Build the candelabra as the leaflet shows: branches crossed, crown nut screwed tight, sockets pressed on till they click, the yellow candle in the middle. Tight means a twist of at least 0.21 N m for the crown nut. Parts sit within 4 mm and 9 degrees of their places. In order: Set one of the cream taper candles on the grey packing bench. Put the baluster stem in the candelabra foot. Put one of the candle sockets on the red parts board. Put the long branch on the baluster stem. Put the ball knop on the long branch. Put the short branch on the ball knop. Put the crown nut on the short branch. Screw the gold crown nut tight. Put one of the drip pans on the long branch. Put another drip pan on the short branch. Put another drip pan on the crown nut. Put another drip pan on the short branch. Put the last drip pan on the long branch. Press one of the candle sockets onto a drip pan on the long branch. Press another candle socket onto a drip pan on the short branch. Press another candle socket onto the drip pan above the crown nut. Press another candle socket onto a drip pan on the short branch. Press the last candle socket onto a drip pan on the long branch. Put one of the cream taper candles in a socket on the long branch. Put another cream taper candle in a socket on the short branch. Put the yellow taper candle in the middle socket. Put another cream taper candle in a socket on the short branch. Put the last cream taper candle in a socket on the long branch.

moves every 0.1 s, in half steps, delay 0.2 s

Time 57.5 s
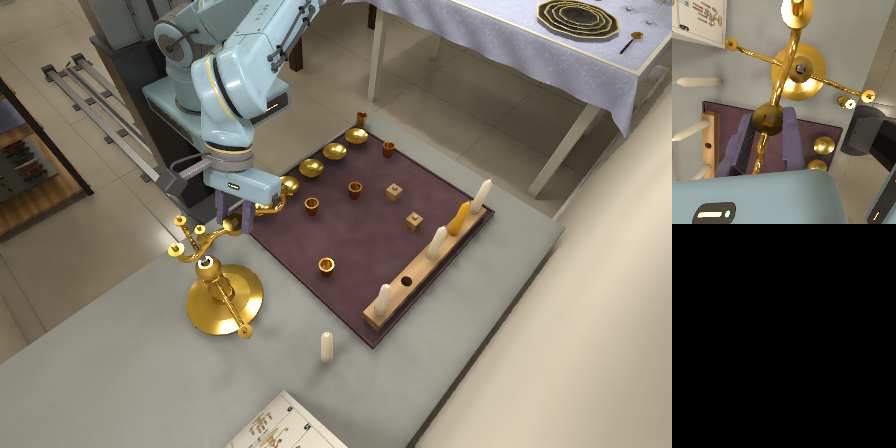C555 R458618329482590460408500540032e489568428

R488510491
hold
hold
hold
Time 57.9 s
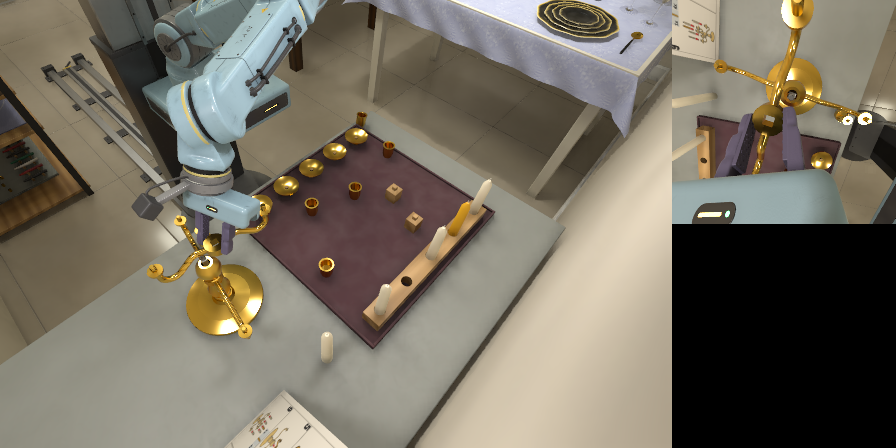C555 R454622326482590460409500541032e487570424

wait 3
R479502499500502500500
R461504496500504500500
R463508495500504500500
R479514499498504499500
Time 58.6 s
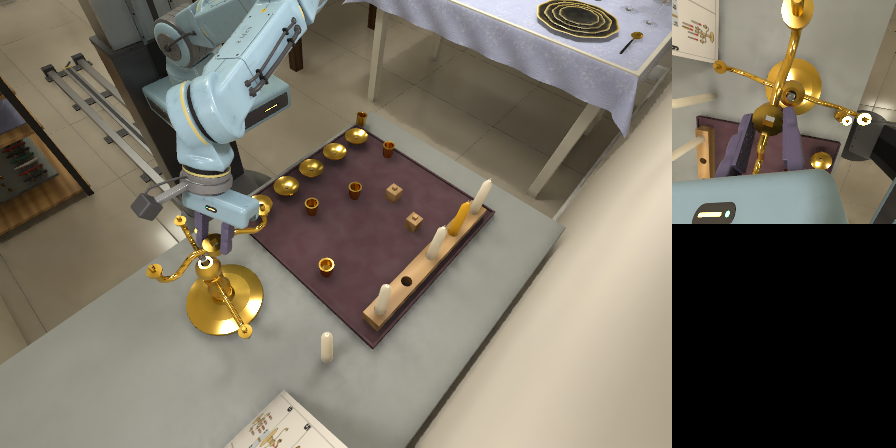C555 R451622326482590460409500542032e486569423

R489518500
R496518500500500500500
R500518500
R502520501
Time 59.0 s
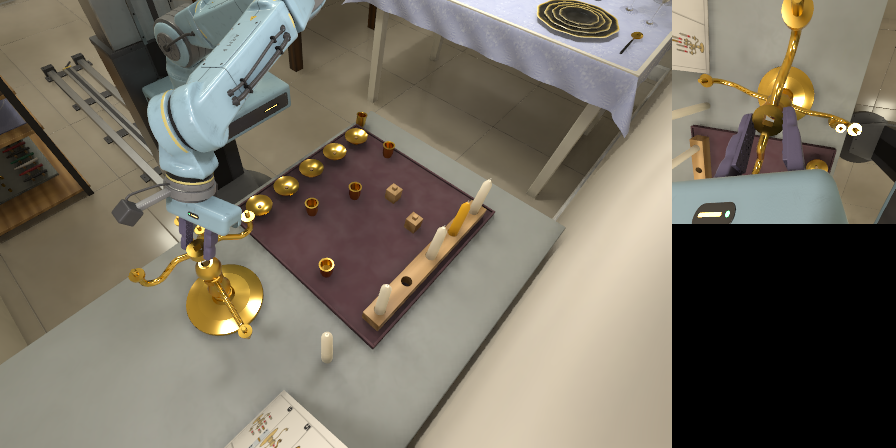C555 R447625325481590460410501544032e486571421

R502520501
R500518500
R500516500
R500516500
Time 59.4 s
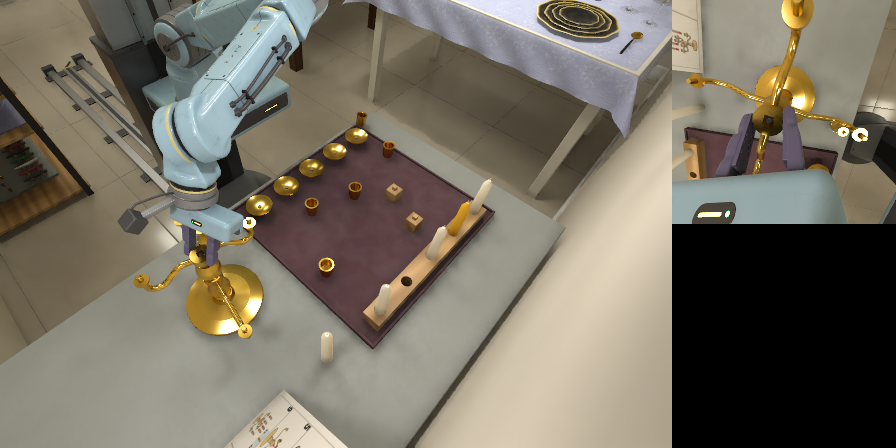C555 R447630325481590460410500544032e487573421

R500510500
hold
hold
R499500502500500500515
